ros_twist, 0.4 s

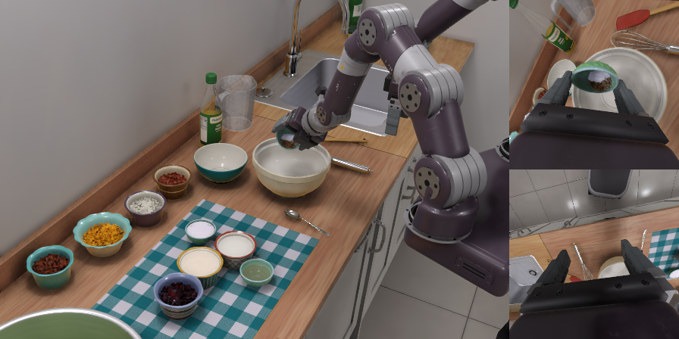R 352 -99 247, 0 0 -100, -31 95 0, 94. L 567 54 165, 71 -19 -68, -65 -55 -53, 77. Camera -346 1138 981, 58 -60 -55, -70 -71 5

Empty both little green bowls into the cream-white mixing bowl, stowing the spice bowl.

right_twist: {linear: {x: 0.000, y: 0.000, z: 0.000}, angular: {x: 0.00, y: 0.00, z: 0.00}}
right_gripper: {position: 0.094}
left_twist: {linear: {x: 0.000, y: 0.001, z: 0.000}, angular: {x: -0.40, y: -0.57, z: 0.16}}
left_gripper: {position: 0.070}
